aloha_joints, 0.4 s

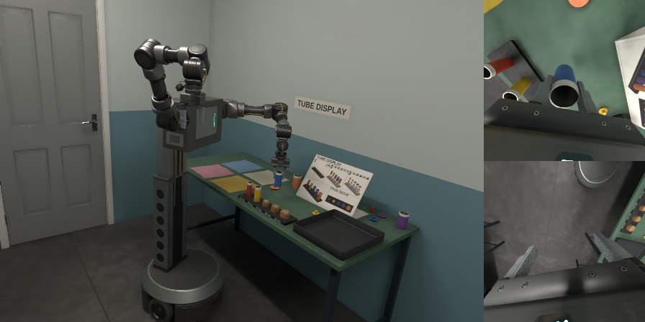R joints -6 147 8 96 -79 56 109, 385 -503 1372, 0 0 -100, 0 100 0, 110. L joints 94 33 -112 101 -70 -1 92, 512 251 953, 0 1 -100, 92 40 0, 44. Torso joints 823. Base. Camera 1148 -1592 1636, -42 86 -30, 89 46 7
[1.640, 0.569, -1.961, 1.771, -1.220, -0.009, 1.600, 0.40, -0.097, 2.561, 0.136, 1.672, -1.382, 0.971, 1.898, 1.00, 0.823, 0.000, 0.000, 0.000]

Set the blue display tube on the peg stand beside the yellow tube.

[1.607, 0.344, -1.934, 1.628, -1.217, 0.012, 1.626, 0.35, -0.094, 2.547, 0.142, 1.689, -1.376, 0.956, 1.916, 1.00, 0.829, 0.000, 0.000, 0.000]
